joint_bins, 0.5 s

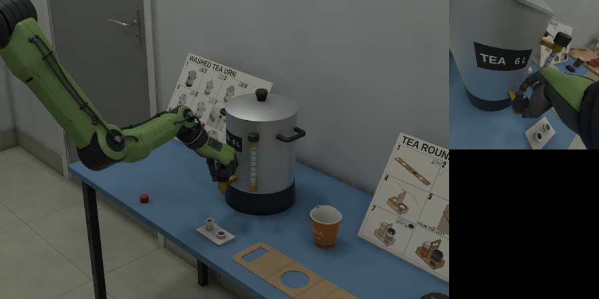R joints 3 33 83 -63 83, 485 -473 133, 25 7 -97, 29 -96 0, 13, tips 1 27 125, 29 65 126, 6 45 69, -10 42 62. Torso joints 838. Base. Camera -993 -1206 1026, 80 40 -44, 44 -90 -1

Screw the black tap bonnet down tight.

128 128 128 128 128 12 133 122 128 122 135 129 128 128 128 128 128 128 128 128 128 128
